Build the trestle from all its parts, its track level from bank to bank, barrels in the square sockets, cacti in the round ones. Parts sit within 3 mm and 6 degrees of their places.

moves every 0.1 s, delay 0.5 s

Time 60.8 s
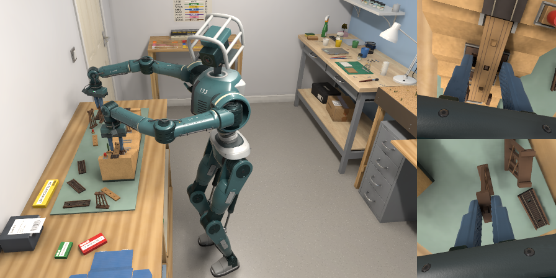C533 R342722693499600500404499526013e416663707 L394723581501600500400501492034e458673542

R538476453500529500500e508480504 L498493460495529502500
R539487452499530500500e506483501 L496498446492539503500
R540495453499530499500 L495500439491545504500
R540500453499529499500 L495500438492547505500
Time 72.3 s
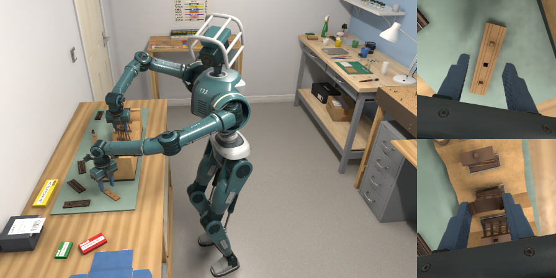C533 R390720622497595530600500508039e416646673 L389748539500600500563500578042e463682534

R500506500 L499512502499501499500
R500505500 L500513501
R500504500 L500511501
R500504500 L500506500
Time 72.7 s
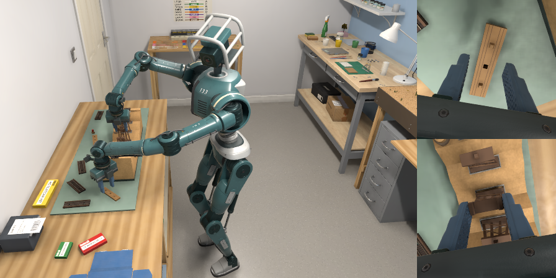C533 R390720623497595530600500508039e416646674 L389749540500600500563500578042e463682534

R500504500 L500502500500500500478
R500504500
R500503500
R500503500
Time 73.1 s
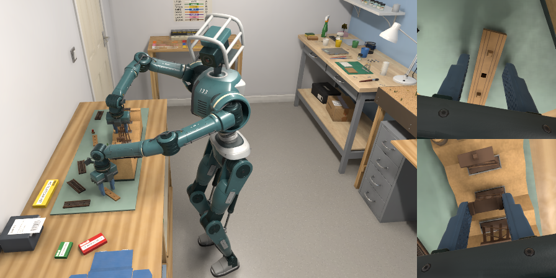C533 R390722623497595530600500508039e416647674 L389754540502600499564499577042e462685538

hold
hold
R500500500 L500500500500500500494
hold
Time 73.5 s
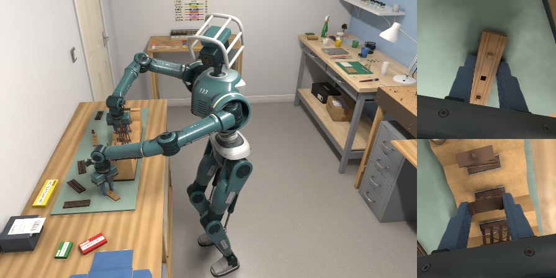C533 R390724623497595530600501508039e415648674 L389755540502600499564499577026e462686538

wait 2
R500500500500500500510 L499497499
R500500500500500500509 L499492500
L500482500
L501471500
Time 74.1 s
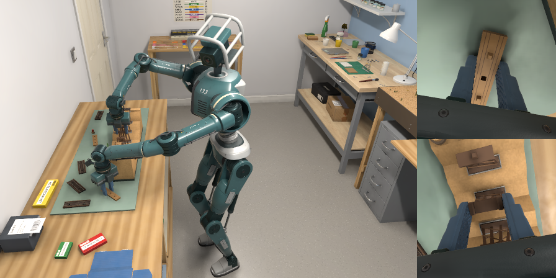C533 R390724623497595530600501508039e415648674 L389755541502600499564500577025e462686538

R500497500 L501462500
R500493500 L500456500
R500485500 L500453501
R500480500500499500482 L501453502500501500500
R496485503500498500500 L501454508500503500500
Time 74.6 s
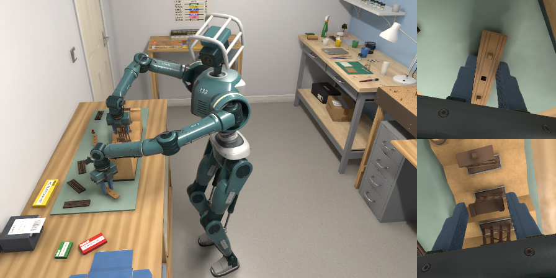C533 R390724623497595530600501508048e415648674 L389751540502600499564500577025e462683537

R491494508500497500500 L500456517500505500500
R479499518500493500500 L500463533500510499500
R466500528500488500500 L501473546500515499500
R457500535500485499500 L502484555500518500500
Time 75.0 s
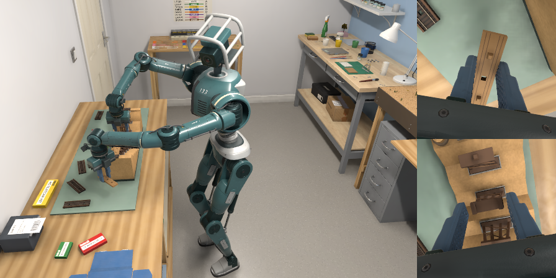C533 R390720623497595530600501508048e416646674 L389732540501600499563500577025e463674533

R453501539501483500500 L502494559501518500500
R451501541501482500500 L502499560501519500500
R451503541500482500500 L502500559500519500500
R450512541500481500500 L501500560500519500500
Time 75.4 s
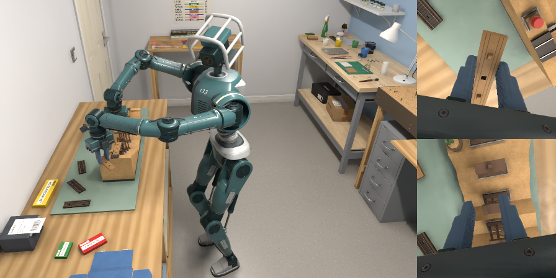C533 R385716627495595530599501514030e416645678 L389713548501600499570500571025e462665535

R450523541501481500500 L501500560500519500500
R452535539501482501500 L501504556500518500500
R456543536500483501500 L502508552501516500500
R465543529500486501500 L501517540501512500500
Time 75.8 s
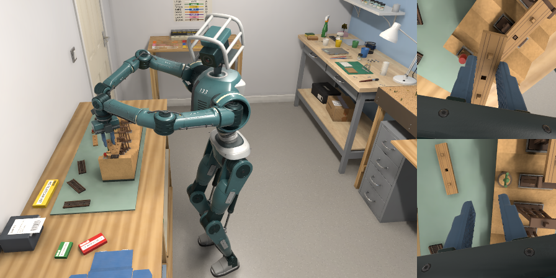C533 R365716644489595528592500538030e415648687 L390709574501600499587499549025e458663544

R476537519500491501500 L500522526500508500500
R487525509500495501500 L501519513500505500500
R495512501 L500511504
R499504499 L500505500
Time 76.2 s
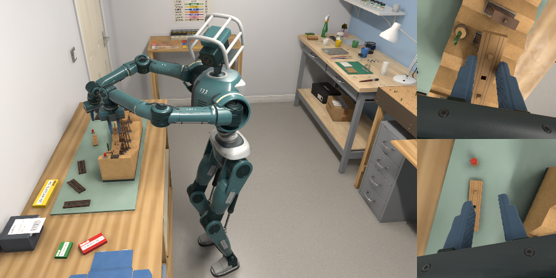C533 R343726662481595524578499562030e413658691 L391710600501600499598499522025e453663560

hold
R500501499500500500500
hold
hold
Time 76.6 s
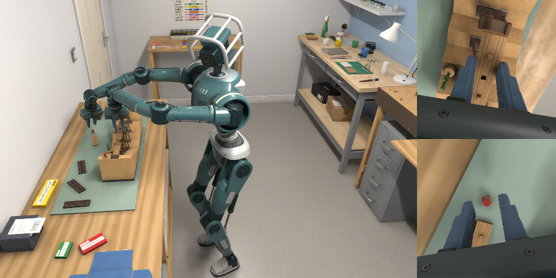C533 R332741672478595521568499573030e412671688 L391718613502600499600499508025e451667569

L501499500497500500500
L501498500495500500500
L501499501496499500500
L500500500498499500500
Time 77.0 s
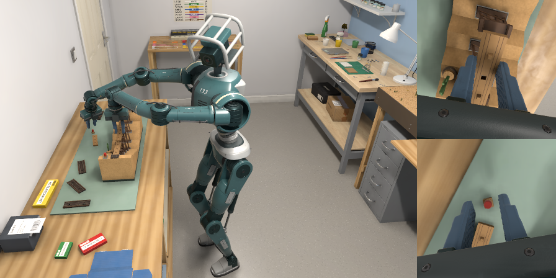C533 R332743672477595521568500574030e412672687 L391719613501600499600499507025e451667569

hold
hold
hold
R500503500500499500500 L501502500
